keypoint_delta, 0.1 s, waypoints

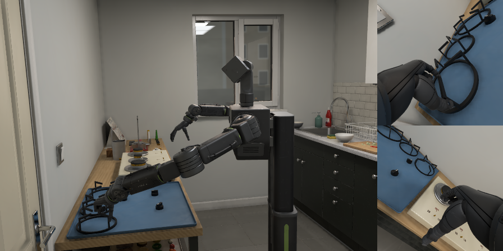R -61 353 1936, 1 100 0, -99 1 -16, 81, tips 13 -11 103, 18 89 104, 3 90 105, -10 91 102, -23 86 87. L -373 548 1283, -18 97 13, 79 23 -57, 37, tips 12 -5 104, 13 -73 105, 5 -37 57, -8 -34 52, -17 -33 46. Base. Camera 609, 0 14 99, 100 3 0

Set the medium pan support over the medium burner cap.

R500500500t500499500m500499501r500500500l499502498 L500494499487496510510502493t503468494i502531494m500500497r500500498l500500498 B500500500
